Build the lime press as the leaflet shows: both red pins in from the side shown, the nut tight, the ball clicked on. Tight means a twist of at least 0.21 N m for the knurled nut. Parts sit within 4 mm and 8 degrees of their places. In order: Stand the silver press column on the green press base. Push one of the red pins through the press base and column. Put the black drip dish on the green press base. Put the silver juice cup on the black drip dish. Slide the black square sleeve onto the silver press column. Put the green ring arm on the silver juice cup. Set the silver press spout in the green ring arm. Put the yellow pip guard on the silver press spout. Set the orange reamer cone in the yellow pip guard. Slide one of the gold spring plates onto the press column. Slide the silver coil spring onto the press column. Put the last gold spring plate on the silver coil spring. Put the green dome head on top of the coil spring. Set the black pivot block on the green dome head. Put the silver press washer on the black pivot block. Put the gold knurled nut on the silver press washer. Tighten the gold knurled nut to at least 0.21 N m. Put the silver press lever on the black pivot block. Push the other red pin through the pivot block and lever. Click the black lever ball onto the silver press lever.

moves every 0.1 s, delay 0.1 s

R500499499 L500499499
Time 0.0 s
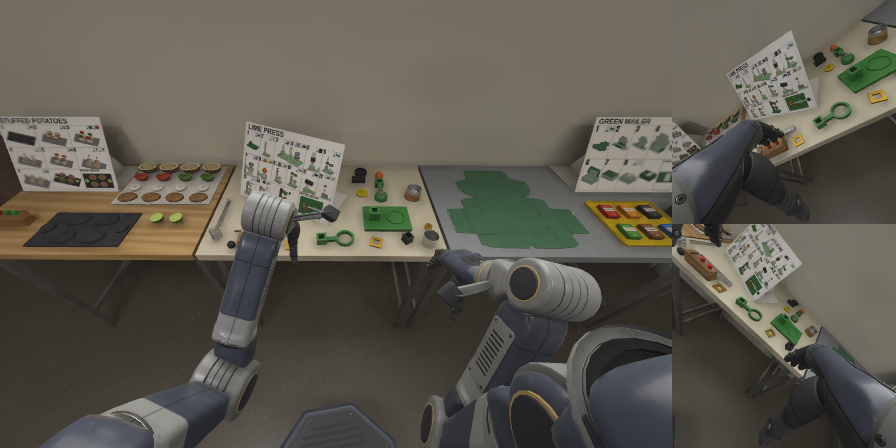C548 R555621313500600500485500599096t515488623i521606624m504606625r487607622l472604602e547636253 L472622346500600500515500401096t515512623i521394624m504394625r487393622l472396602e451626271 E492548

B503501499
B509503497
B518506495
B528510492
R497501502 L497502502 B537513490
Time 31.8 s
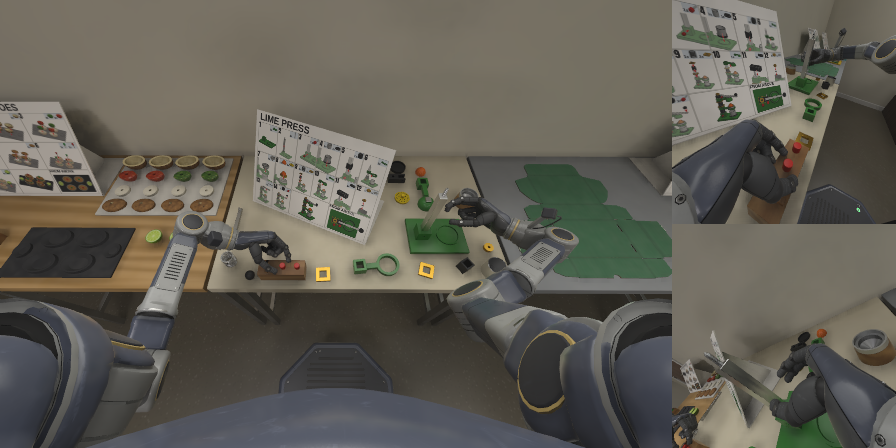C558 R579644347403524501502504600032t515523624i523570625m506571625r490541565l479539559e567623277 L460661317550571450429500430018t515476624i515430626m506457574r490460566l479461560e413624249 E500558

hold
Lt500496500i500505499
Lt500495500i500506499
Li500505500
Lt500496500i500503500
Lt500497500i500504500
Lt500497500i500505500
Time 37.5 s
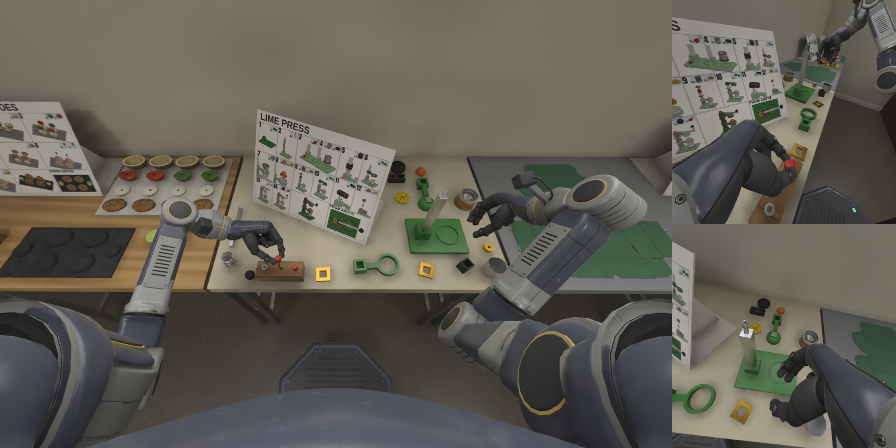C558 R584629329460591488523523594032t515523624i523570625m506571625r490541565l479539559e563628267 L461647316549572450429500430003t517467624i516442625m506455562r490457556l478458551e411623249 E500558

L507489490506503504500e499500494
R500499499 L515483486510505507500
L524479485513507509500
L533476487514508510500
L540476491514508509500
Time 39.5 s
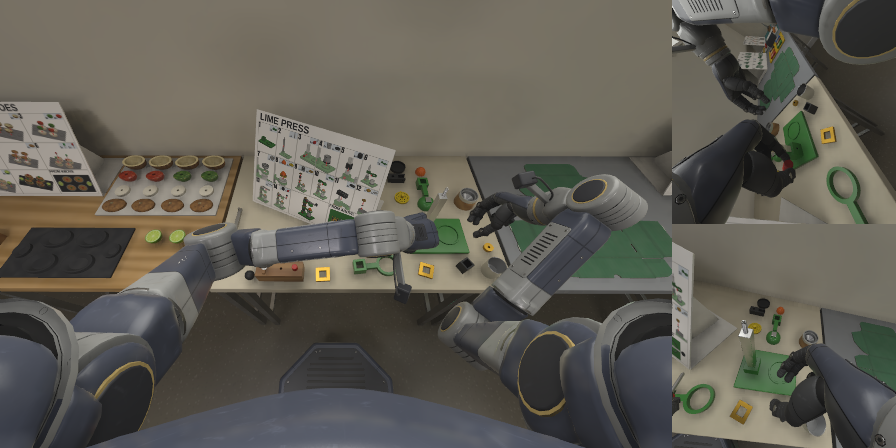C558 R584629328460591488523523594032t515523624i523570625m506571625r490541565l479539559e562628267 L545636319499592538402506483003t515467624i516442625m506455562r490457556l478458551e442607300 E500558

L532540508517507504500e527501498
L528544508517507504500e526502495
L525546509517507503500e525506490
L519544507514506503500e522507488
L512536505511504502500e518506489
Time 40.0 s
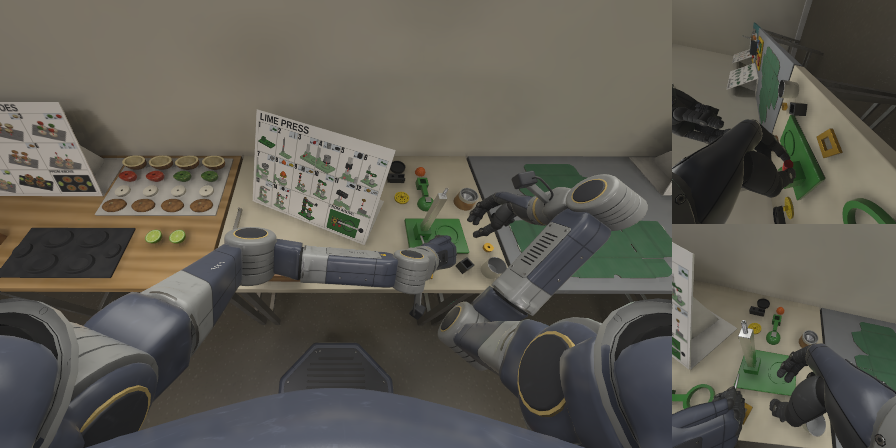C558 R584629328460591488523523594032t515523624i523570625m506571625r490541565l479539559e562628267 L563657324500577564400502497003t515467624i516442625m506455562r490457556l478458551e458607298 E500558

L506523504507502501500e511504493
L500512503503501501500e504503496
Le500501499
hold
hold
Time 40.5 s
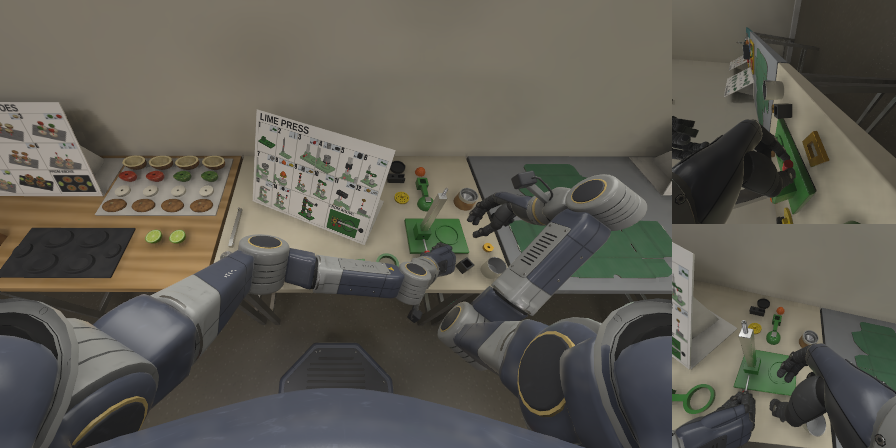C558 R584629329460591488523523595032t515523624i523570625m506571625r490541565l479539559e562628267 L566665325500571571400500501003t515467624i516442625m506455562r490457556l478458551e463609295 E500558

hold
hold
hold
L498499500
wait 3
L499500500501502500500
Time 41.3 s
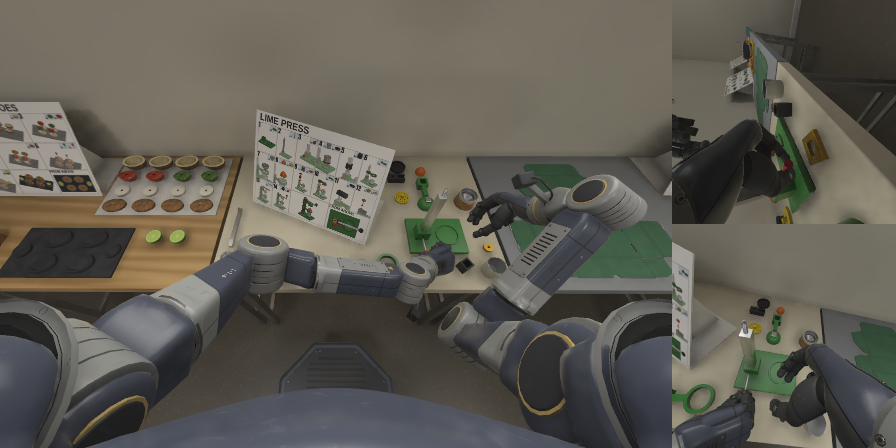C558 R584629328460591488523523594032t515523624i523570625m506571625r490541565l479539559e562628267 L565665326500571570400500501003t515467624i516442625m506455562r490457556l478458551e463609295 E500558

L499500500501504500500
L498499500500504500500
L498498500500504500500
hold
hold
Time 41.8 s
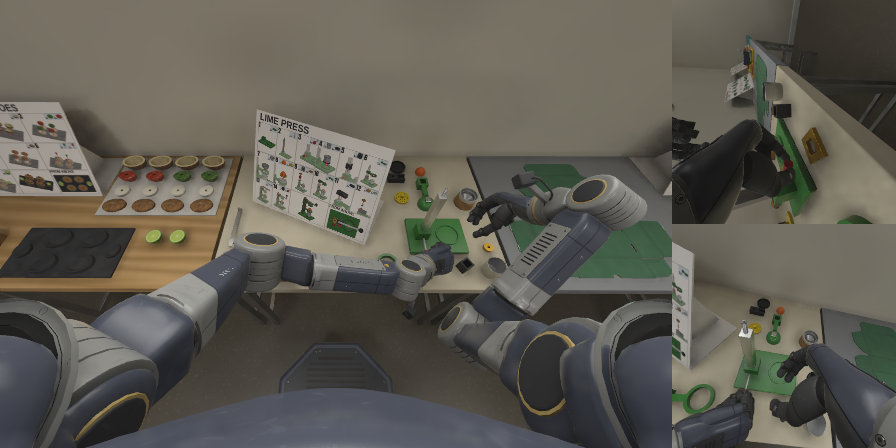C558 R584629328460591488523523594032t515523624i523570625m506571625r490541565l479539559e562628267 L565665326504570571400500506003t515467624i516442625m506455562r490457556l478458551e461609296 E500558

hold
Lt503479492
hold
L500499498
hold
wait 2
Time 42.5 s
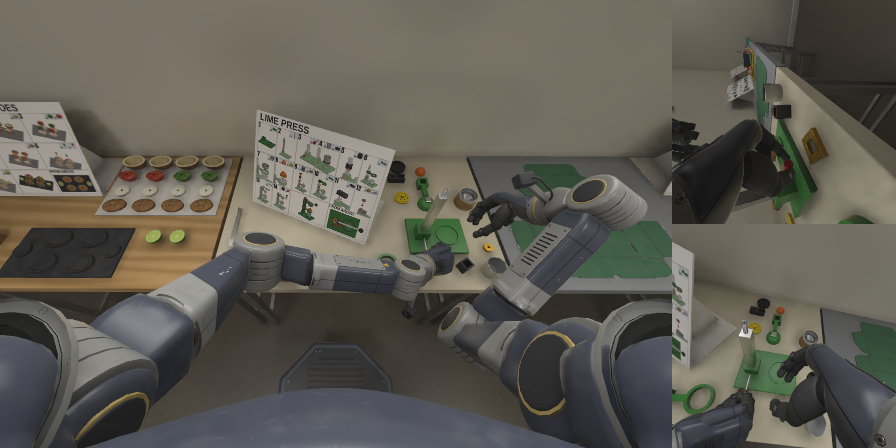C558 R584629328460591488523523594032t515523624i523570625m506571625r490541565l479539559e562628267 L565665326505570571400499507003t515467624i516442625m506455562r490457556l478458551e461609296 E500558

L498499501499501499500
L498499503
L499499504
L499499503
L499499503
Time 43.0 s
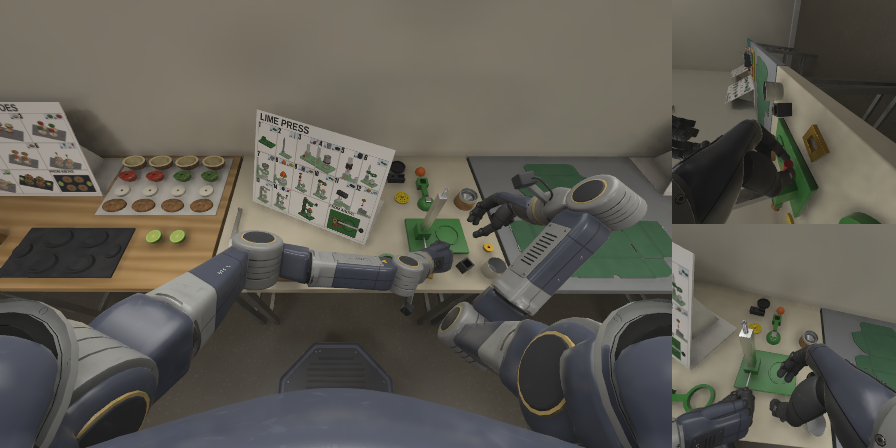C558 R584629328460591488523523594032t515523624i523570625m506571625r490541565l479539559e562628267 L565665327506571570400500508003t515467624i516442625m506455562r490457556l478458551e461608297 E500558

L499499503
L499499502
hold
hold
hold
L499500501
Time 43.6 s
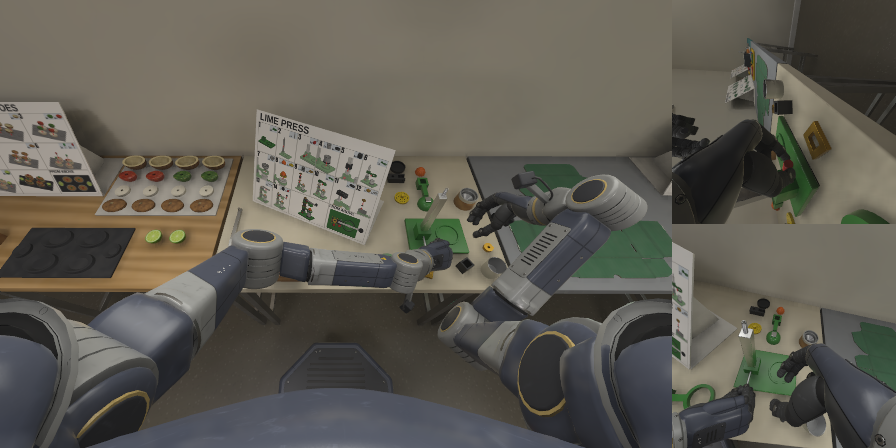C558 R584629328460591488523523594032t515523624i523570625m506571625r490541565l479539559e562628267 L565665329506571570400500508003t515467624i516442625m506455562r490457556l478458551e461608297 E500558

L499500504
L500499507
L500498509
L499499510
L499499509
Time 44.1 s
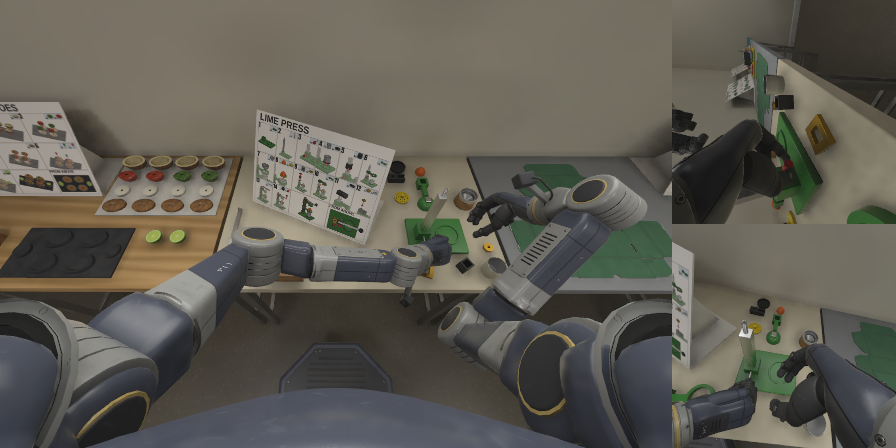C558 R584629328460591488523523594032t515523624i523570625m506571625r490541565l479539559e562628267 L565665332506571570400500508003t515467624i516442625m506455562r490457556l478458551e461607298 E500558

L499499509
L499499509
L499499508t504479492
L499499506
L499499503
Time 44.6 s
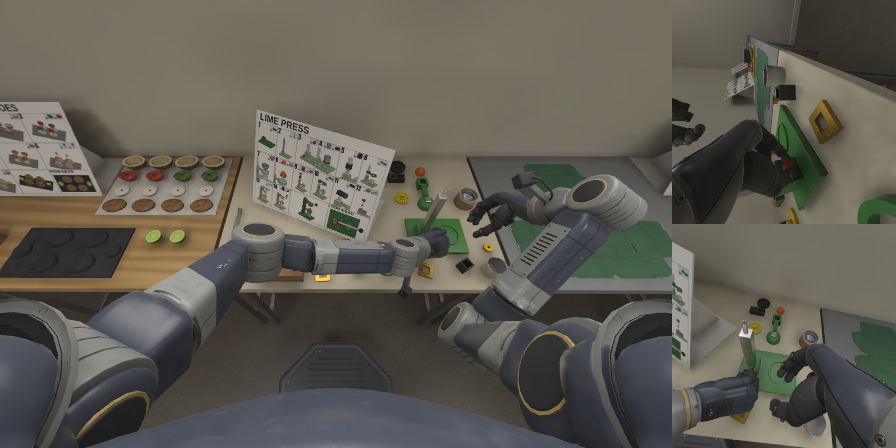C558 R584629328460591488523523594032t515523624i523570625m506571625r490541565l479539559e562628267 L565665338506571570400500508003t516467624i516442625m506455562r490457556l478458551e462605299 E500558

hold
hold
hold
Lt501489497i501510497
Lt499500500i500500501
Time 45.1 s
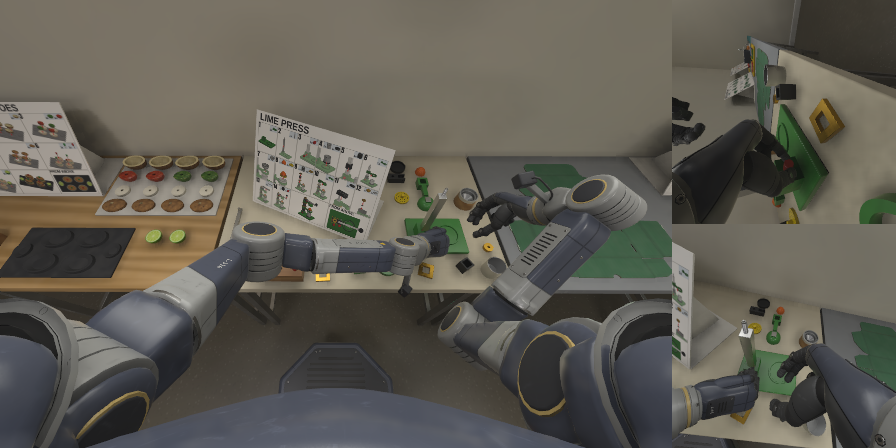C558 R584629329460591488523523595032t515523624i523570625m506571625r490541565l479539559e562628267 L565665338506571570400500508003t517467624i516442625m506455562r490457556l478458551e462605300 E500558

Lt500501500i500499500
Lt500503500i500498500
Lt500504500i500497499
Lt499508500i500492499m500500502r500501502l500501501
Lt498509500i499492499m500503504r500502506l501502505
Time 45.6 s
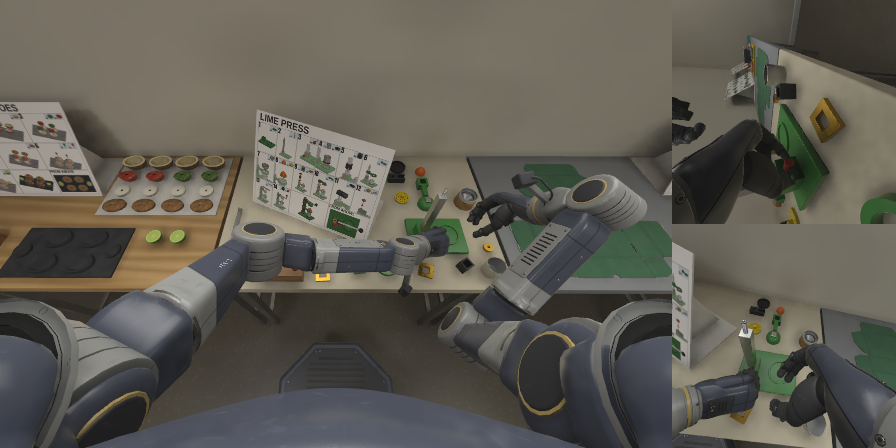C558 R584629329460591488523523595032t515523624i523570625m506571625r490541565l479539559e562628267 L565665338506571570400500508007t517469624i516439625m506455562r490457556l478458551e462605300 E500558

Lt497509500i499495500m500501505r500501504l500501503
Lt496508501m500502508r500503504l501502505
Lm500500506r500501505l501501504
Lt499498500m500500502l501501504
Lt501496500m500500502r500499503
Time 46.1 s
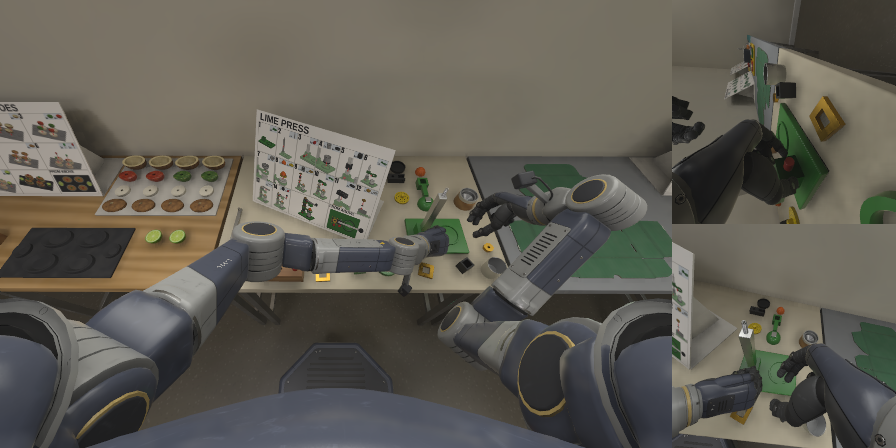C558 R584629328460591488523523594032t515523624i523570625m506571625r490541565l479539559e562628267 L565665338506571570400500508020t514480624i515432625m507457571r490460563l479461558e462605299 E500558

Lm500500502r500500502l500500501
Lt501496500r500500501l500500501
Lm500499502
L499495494t500497500
L498487486
L494480482t500499500
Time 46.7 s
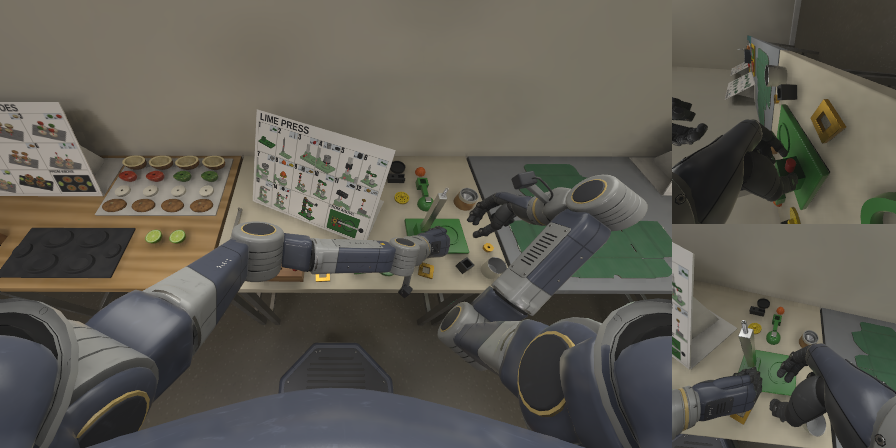C558 R584629328460591488523523594032t515523624i523570625m506571625r490541565l479539559e562628267 L565663337506571570400500508015t515474624i515432625m507457574r490460566l479461560e461605299 E500558

L488478482499498500500t500501500e487498505
L477478486497495499500e479501504
L463478493495491497500e467506500
L453479497493488497500e460508496
L450479499493487497500e460508492
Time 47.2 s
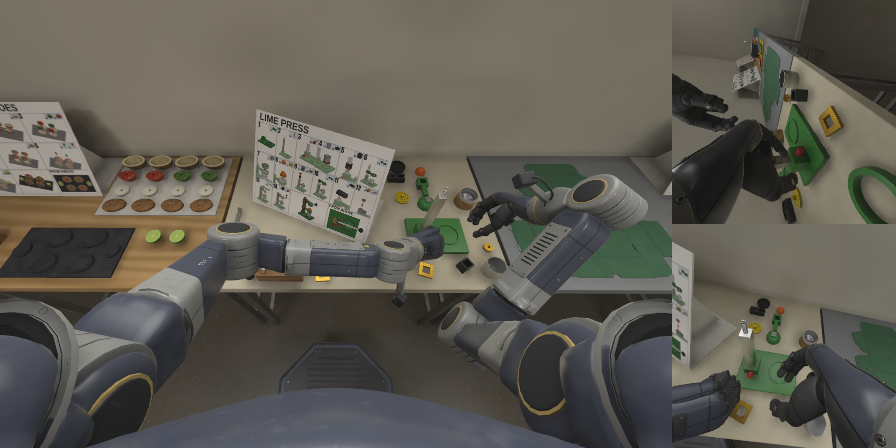C558 R584629328460591488523523594032t515523624i523570625m506571625r490541565l479539559e562628267 L553652330502575566400504499015t515474624i515432625m507457574r490460566l479461560e450606301 E500558

L450480500493487497500e461508489
L451481500493486496500e463507487
L451481500493485496500
L450480501493485496500
L449480501493486496500
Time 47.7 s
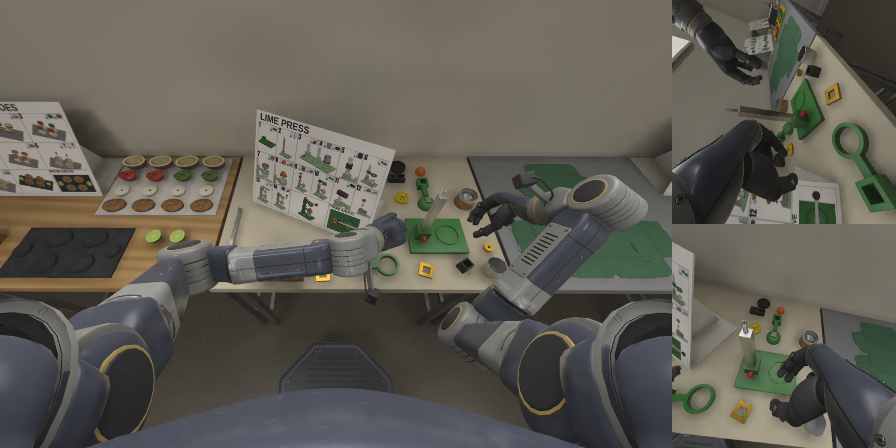C558 R584629328460591488523523595032t515523624i523570625m506571625r490541565l479539559e562628267 L526641329493583555404510473015t515475624i515432625m507457574r490460566l479461560e429611294 E500558

L449481501493486497500
L450481501492485497500e471499483
L450481501493485496500e472498482
L449481501493485496500e473498479
L449480501493485496500e475497478
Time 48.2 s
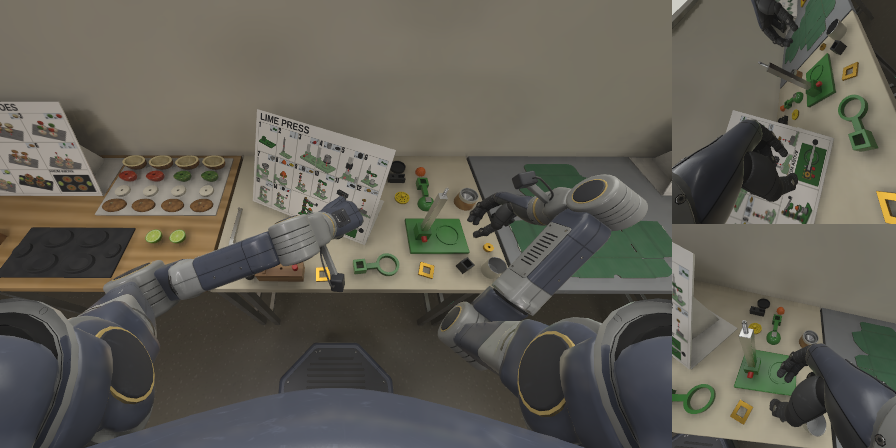C558 R584629329460591488523523594032t515523624i523570625m506571625r490541565l479539559e562628267 L499631330487590541416512447015t515475624i515432625m507457574r490460566l479461560e412612282 E500558

L450479501493485496500e476497479
L450480500494486496500e478495478
L449480499494486496500e479494478
L449479499494486496500e480493478
L450479498494486495500e482492479
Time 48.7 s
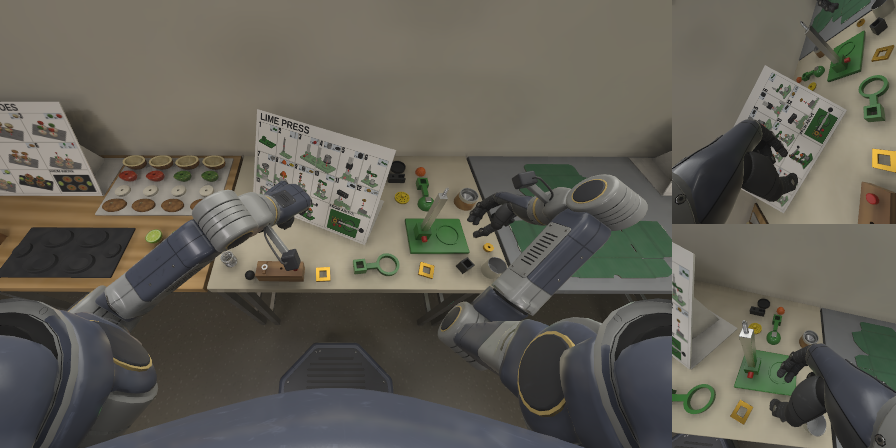C558 R584629329460591488523523595032t515523624i523570625m506571625r490541565l479539559e562628267 L472620329486595527434511426015t515475624i515432625m507457574r490460566l479461560e399610269 E500558

L451479498494487495500
L451479498494487496500
L451478497495488496500
L451478496495488496500
L451478496495488496500
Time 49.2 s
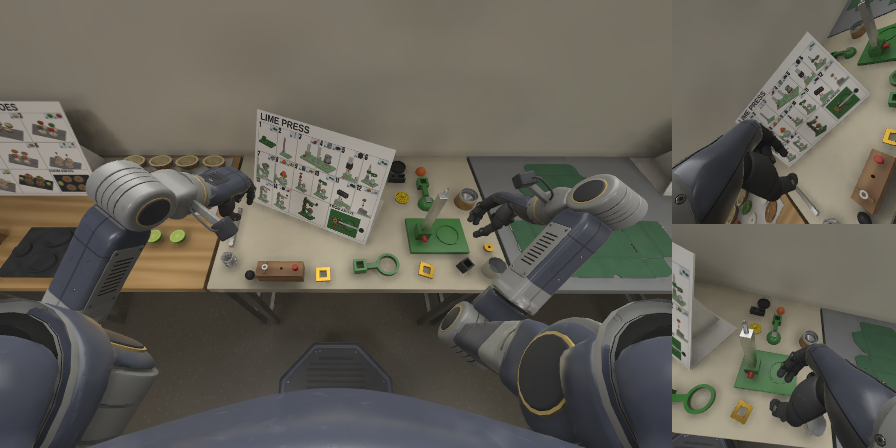C558 R584629329460591488523523594032t515523624i523570625m506571625r490541565l479539559e563628267 L445609328491599514454508411015t515475624i515432625m507457574r490460566l479461560e391606257 E500558

L451478495495489496500e486485487
L452478495495489496500e485483487
L452478495495489496500
L453478494496490496500
L459480494497491497500
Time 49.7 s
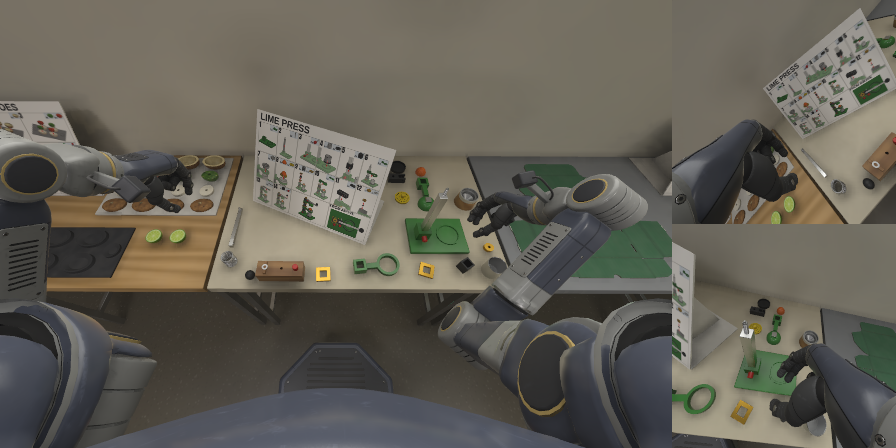C558 R584629329460591488523523595032t515523624i523570625m506571625r490541565l479539559e563628267 L419597325497600504474503403015t515475624i515432625m507457574r490460566l479461560e384599250 E500558

L469484496497493498500
L481490497498496499500
L493496498
hold
hold
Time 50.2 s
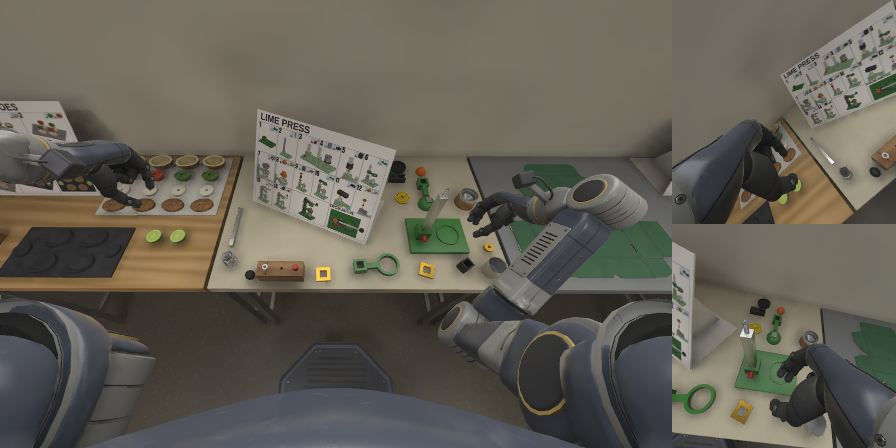C558 R584629329460591488523523594032t515523624i523570625m506571625r490541565l479539559e563628267 L407591324500600500482500402015t515475624i515432625m507457574r490460566l479461560e381594247 E500558

hold
hold
hold
L502500499
hold
L501499499
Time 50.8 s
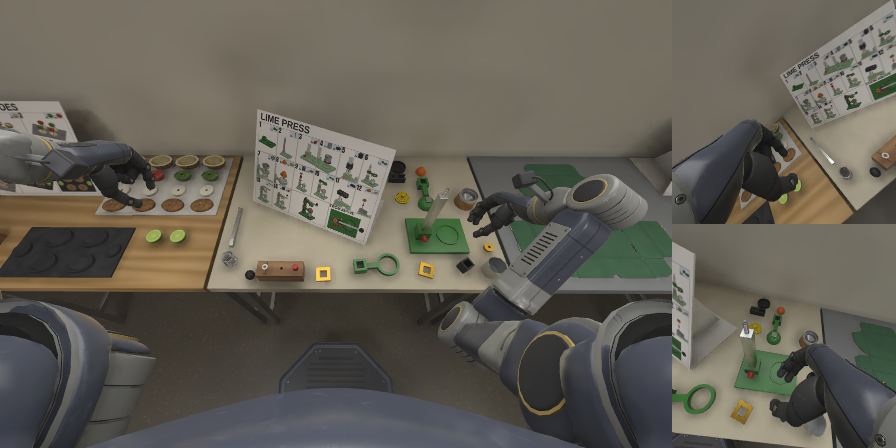C558 R584629329460591488523523594032t515523624i523570625m506571625r490541565l479539559e563628267 L408592324500600500483500402015t515475624i515432625m507457574r490460566l479461560e381594247 E500558

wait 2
B505495500
B513486500
B523476500
B531467500
B537461500
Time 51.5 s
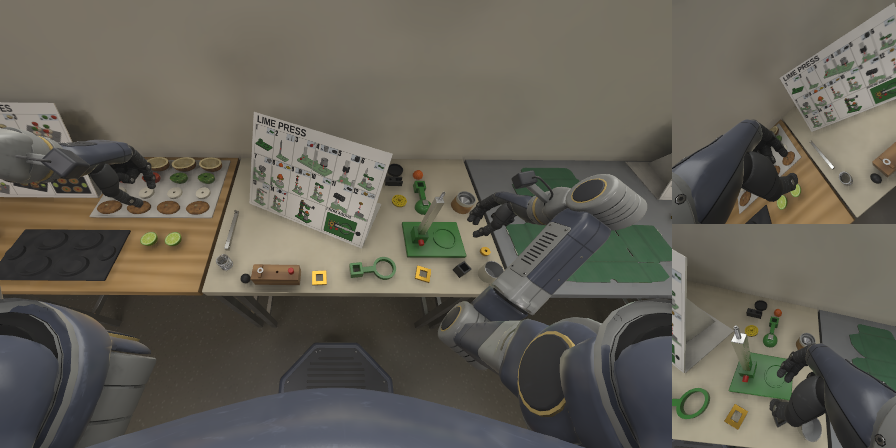C558 R585628329461591488524522595032t515523624i523570625m506571625r490541565l479539559e565628269 L409592324501600501483501402015t515475624i515432625m507457574r490460566l479461560e383594250 E500558

B540457500
B541456500
B541457500
B538460500
B532465500
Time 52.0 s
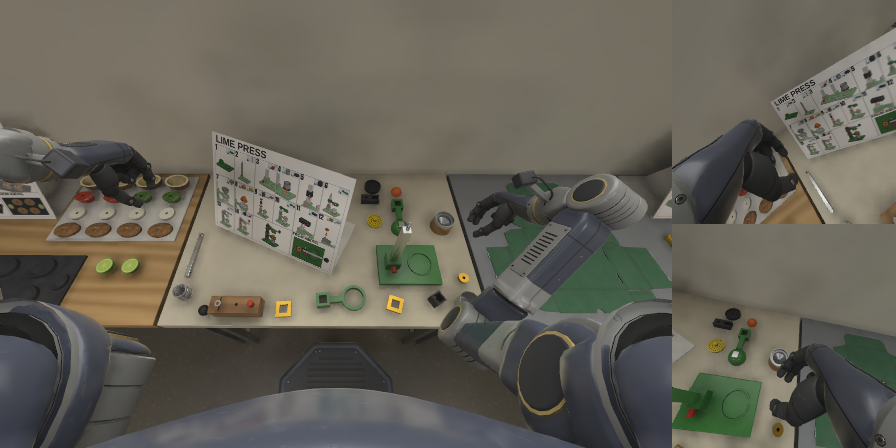C558 R584629329460591488523523594032t515523624i523570625m506571625r490541565l479539559e562628267 L408591324500600500483500402015t515475624i515432625m507457574r490460566l479461560e381594247 E500558

B525472500
B517482500
B508492500
hold
hold
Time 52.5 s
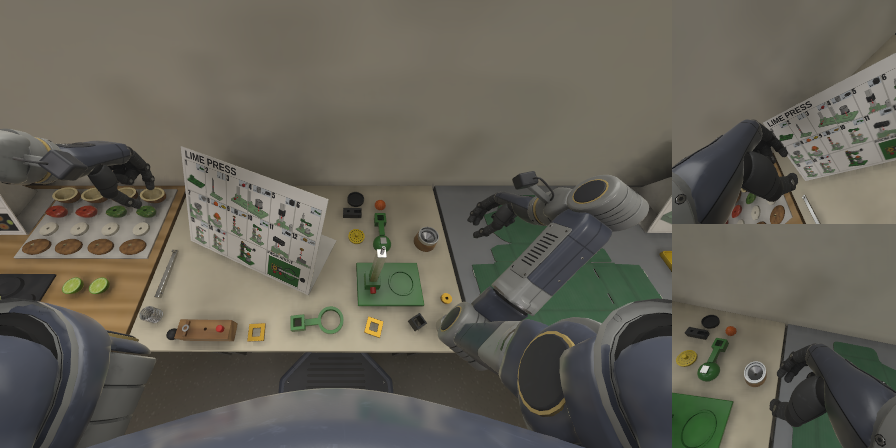C558 R583629328460591488523523594032t515523624i523570625m506571625r490541565l479539559e561628266 L407591323499600500483500402015t515475624i515432625m507457574r490460566l479461560e379594245 E500558

hold
hold
hold
hold
hold
